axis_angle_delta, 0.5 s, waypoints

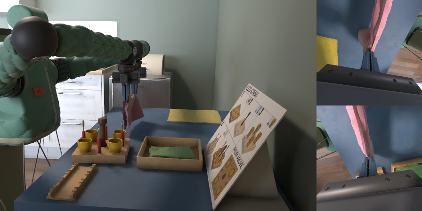R 583 -51 156, 0 0 -100, 99 11 0, 2. L 562 146 156, -1 1 -100, -99 -12 1, 2. Base. Camera 993 -1277 419, -21 95 -22, 98 22 2

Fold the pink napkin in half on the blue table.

right position: 1.0 -2.6 -0.4; rotation: -0.89 -0.44 -0.06 0.2; gripper: 0.0
left position: 0.9 -2.6 -0.4; rotation: -0.01 -0.99 -0.12 0.1; gripper: 0.0
base: 0.0 0.0 0.0
